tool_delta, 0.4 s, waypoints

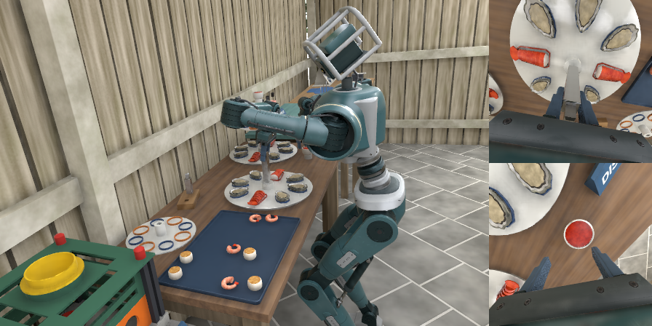R 258 577 1740, -1 100 -1, 92 2 39, 78. L 32 510 1428, -19 98 8, -41 0 -91, 26. Base. Camera 1446, -4 35 94, 99 10 0

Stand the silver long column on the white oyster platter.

L502500510500500500475
